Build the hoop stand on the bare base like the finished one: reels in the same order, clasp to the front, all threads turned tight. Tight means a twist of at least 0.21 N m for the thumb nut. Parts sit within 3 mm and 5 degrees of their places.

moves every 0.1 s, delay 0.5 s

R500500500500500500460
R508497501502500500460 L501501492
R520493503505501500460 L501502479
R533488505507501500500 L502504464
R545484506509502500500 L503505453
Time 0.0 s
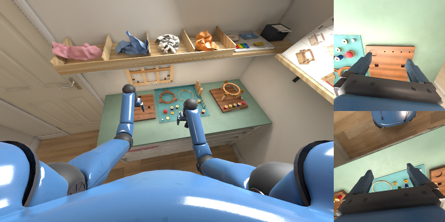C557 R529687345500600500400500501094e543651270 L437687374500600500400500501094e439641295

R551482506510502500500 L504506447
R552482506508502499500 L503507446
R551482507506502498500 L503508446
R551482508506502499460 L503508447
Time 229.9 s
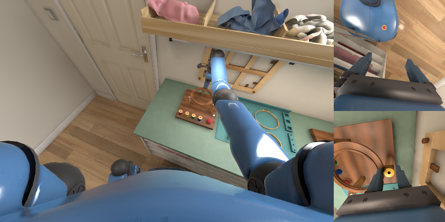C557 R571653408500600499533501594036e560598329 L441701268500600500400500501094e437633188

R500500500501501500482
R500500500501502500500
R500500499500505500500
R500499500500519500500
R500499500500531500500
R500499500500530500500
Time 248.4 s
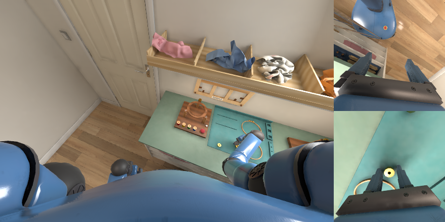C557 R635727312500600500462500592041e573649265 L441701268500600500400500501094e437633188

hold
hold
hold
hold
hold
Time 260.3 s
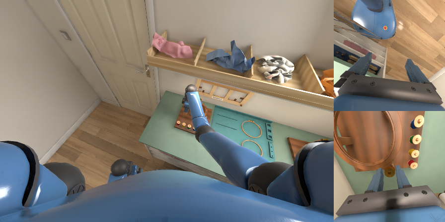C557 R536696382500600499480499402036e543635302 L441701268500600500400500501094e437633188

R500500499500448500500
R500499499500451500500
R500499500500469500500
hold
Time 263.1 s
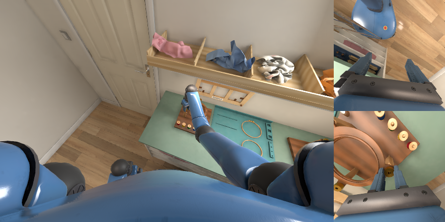C557 R536696382500600500408499462027e543635302 L441701268500600500400500501094e437633188

R500500500499552500500
R500500500499552499500
R500500500500552499500
R500500499500553500500
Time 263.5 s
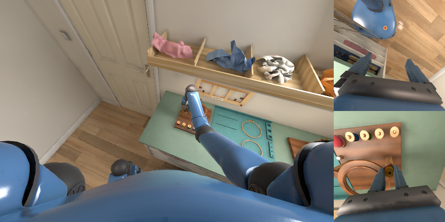C557 R536696382499600500408499539027e543635302 L441701268500600500400500501094e437633188

R500500499500553500500
R500500500500552500500
R500500500499552500500
R500500500499552500500
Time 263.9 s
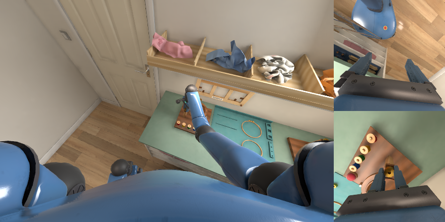C557 R536696382500600500464500593027e543635302 L441701268500600500400500501094e437633188

R500500500500552500500
R500500500500549500500
R500500500500531500500
hold
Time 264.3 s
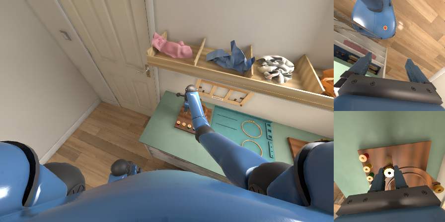C557 R536696382500600500542500591027e543635302 L441701268500600500400500501094e437633188

hold
R500500500500500500500
R500500500500500500510
R500500500500498500509
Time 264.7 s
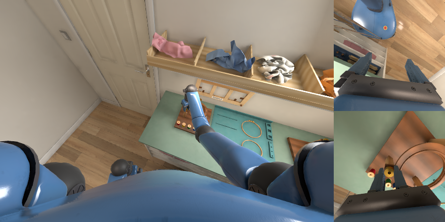C557 R536696382500600500593501536027e543635302 L441701268500600500400500501094e437633188

R500500500500494500500
R500500500500482500500
R500500500500467500500
R500499500500456500500
R500499500501450500500
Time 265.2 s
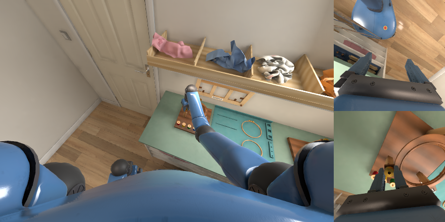C557 R536696382500600500596500527027e543635302 L441701268500600500400500501094e437633188

R500500500501448501500
R500500499500448500500
R500500499500448500500
R500500500500448500500
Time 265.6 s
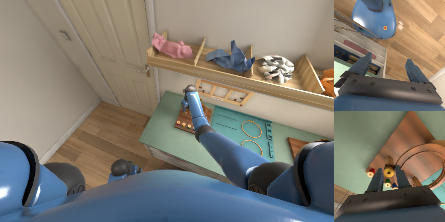C557 R536696382500600499585500553036e543635302 L441701268500600500400500501094e437633188

R501500500500448500500
R500499500500447500500
R500500500500448500500
R500500500500448500500
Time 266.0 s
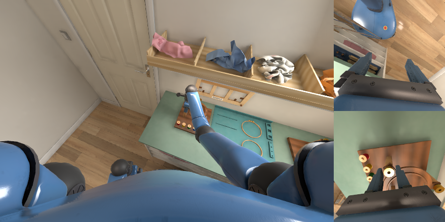C557 R537696382500600500524500597036e543635302 L441701268500600500400500501094e437633188

R500500500500447500500
R500499500500447500500
R500499500500448500500
R500500500500448500500
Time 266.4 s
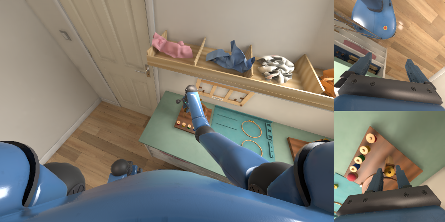C557 R537696382500600500447500585036e543635302 L441701268500600500400500501094e437633188

R500500499500448500500
R500500499500448500500
R500500500500448500500
R500500500500448500500
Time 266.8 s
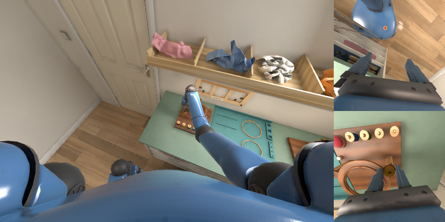C557 R537696382500600500402500521036e543635302 L441701268500600500400500501094e437633188

R500499500500447500500
R500500500500447500500
R500500500500448500500
R500500500500448500500
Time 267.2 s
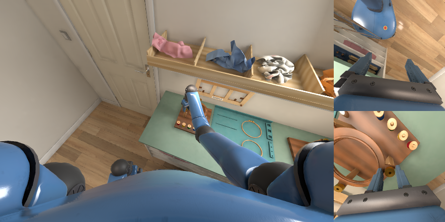C557 R537696382500600500416500446036e543635302 L441701268500600500400500501094e437633188

R500499500500448500500
R500499500500448501500
R500500500500447501500
R500500500501447500500
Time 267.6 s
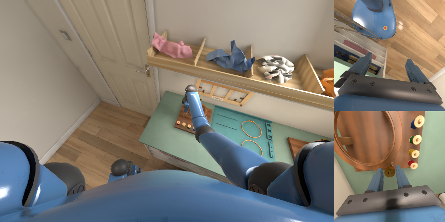C557 R537696382500600500481500402036e543635302 L441701268500600500400500501094e437633188

R500500500501448500500
R500500499500452500500
R500500499500470500500
R500499500500489500500
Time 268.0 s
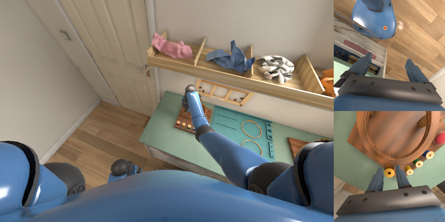C557 R537696382500600499556500417036e543635302 L441701268500600500400500501094e437633188

hold
hold
R500500500500502500481
R500500500500506500500
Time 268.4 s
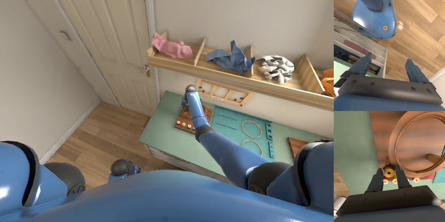C557 R537696382500600500598500480036e543635302 L441701268500600500400500501094e437633188

R500500500500519500500
R500500500500534500500
R500500500500544500500
R500500500500549500500
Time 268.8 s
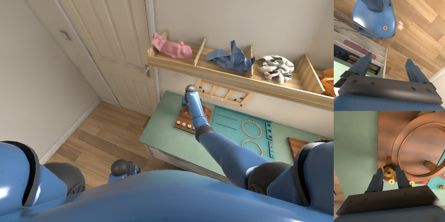C557 R537696382500600500600500490036e543635302 L441701268500600500400500501094e437633188

R500500500500552500500
R500500500500553500500
R500500500500552500500
R500500500500552500500
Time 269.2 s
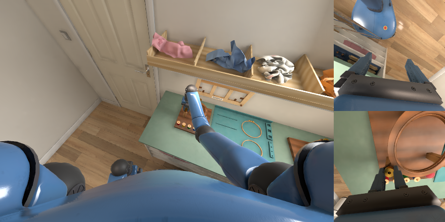C557 R537696382500600500592500462026e543635302 L441701268500600500400500501094e437633188

R500500500500553500500
R500500500500553499500
R500500500500552499500
R500500500500552500500
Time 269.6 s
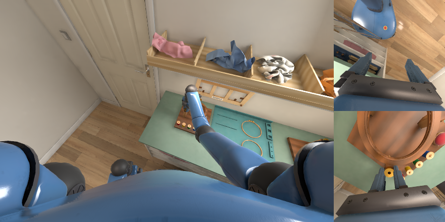C557 R537696382500600500540500408026e543635302 L441701268500600500400500501094e437633188

R501500500500553500500
R501500500500553500500
R501500500500552499500
R500500500500552499500
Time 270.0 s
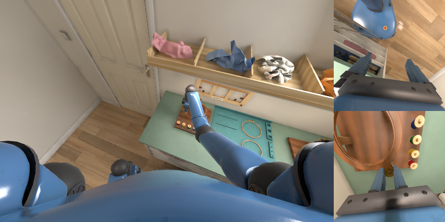C557 R536696382500600500462499407026e543635302 L441701268500600500400500501094e437633188

R500500500500553499500
R501500500499553500500
R501500500499552500500
R501500500500552499500
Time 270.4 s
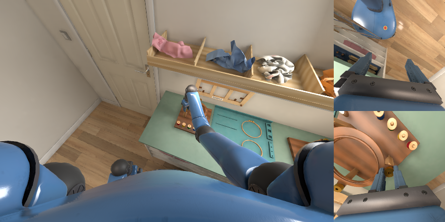C557 R536696382499600500407499463026e544635302 L441701268500600500400500501094e437633188

R500500500500552499500
R500500500500553499500
R500500499500553500500
R501500499500552500500
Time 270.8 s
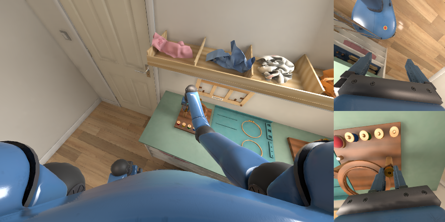C557 R536697382499600500409499540026e544635302 L441701268500600500400500501094e437633188

R501500500499552500500
R500500500499552500500
R500500500499552500500
R500500499500553500500
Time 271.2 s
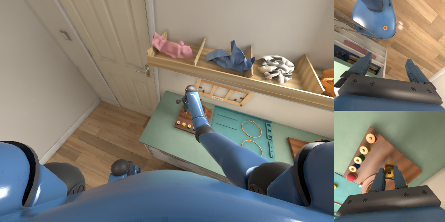C557 R536697382500600500465500594026e543635302 L441701268500600500400500501094e437633188

R500500499500553500500
R500500500500549500500
R500500500499530500500
hold
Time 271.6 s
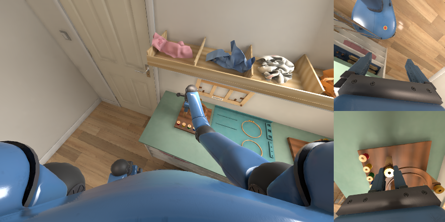C557 R537697382499600500542500591026e543635302 L441701268500600500400500501094e437633188

R500500500500502500500
hold
hold
R500500500500498500511
